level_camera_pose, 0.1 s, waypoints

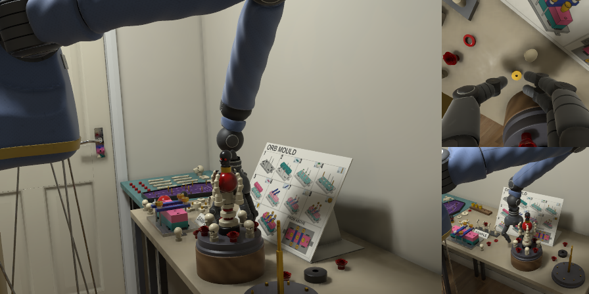R 14 444 1311, -1 100 0, 84 1 -54, 31, tips 0 -27 176, 15 26 178, -15 26 178. Base. Camera 505, -1 15 99, 100 5 0
R503611578499600500584501446031t500500500i500500500m500500500 B500500500

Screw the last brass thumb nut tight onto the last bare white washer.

R504618578499600500584501446030
